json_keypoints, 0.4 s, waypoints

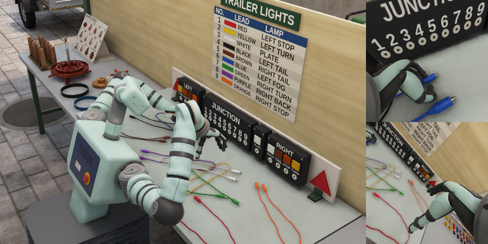R 310 -385 1142, 0 0 -100, 100 0 0, 81, tips 13 -10 103, 18 89 104, 3 90 105. L 642 139 799, 5 -48 -87, -99 -11 0, 12, tips 14 -22 90, 15 -57 91, 5 -36 62. Base. Camera -393 -1303 1918, 47 73 -50, 84 -54 0
{"right": {"points": [309.7, -384.9, 1261.8, 259.3, -385.1, 1141.9, 359.9, -385.0, 1141.8], "thumb": [12.6, -10.3, 103.3], "index": [17.8, 89.0, 104.3], "middle": [3.4, 89.6, 105.3]}, "left": {"points": [635.2, 196.7, 903.9, 625.6, 137.2, 798.9, 657.7, 140.6, 799.0], "thumb": [14.2, -21.8, 90.4], "index": [14.6, -56.7, 91.4], "middle": [5.2, -36.5, 62.1]}, "base": [0.0, 0.0, 0.000]}

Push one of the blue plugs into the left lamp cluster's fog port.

{"right": {"points": [309.9, -384.9, 1261.8, 259.5, -385.0, 1141.9, 360.1, -384.9, 1141.8]}, "left": {"points": [635.3, 196.8, 901.6, 625.6, 137.2, 796.6, 657.8, 140.7, 796.7], "thumb": [14.3, -21.2, 90.6], "index": [14.6, -56.9, 91.5], "middle": [5.2, -36.5, 62.4]}}
